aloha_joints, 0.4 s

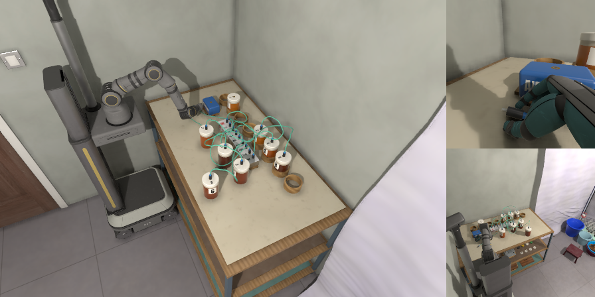R joints 11 59 -8 102 -67 -59 78, 536 36 22, 8 73 -67, 99 2 14, 13, tips 14 22 105, 13 58 106, 5 36 63. Torso joints 567. Base. Camera 58 -1353 1187, 30 61 -73, 90 -43 0
[0.184, 1.024, -0.133, 1.784, -1.166, -1.035, 1.356, 0.16, 0.014, 0.022, 0.105, 0.013, 0.058, 0.106, 0.005, 0.036, 0.063, 0.567, 0.000, 0.000, 0.000]

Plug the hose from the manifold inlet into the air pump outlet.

[0.173, 1.046, -0.178, 1.695, -1.394, -1.076, 1.508, 0.18, 0.013, 0.020, 0.105, 0.013, 0.058, 0.106, 0.005, 0.036, 0.063, 0.567, 0.000, 0.000, 0.000]
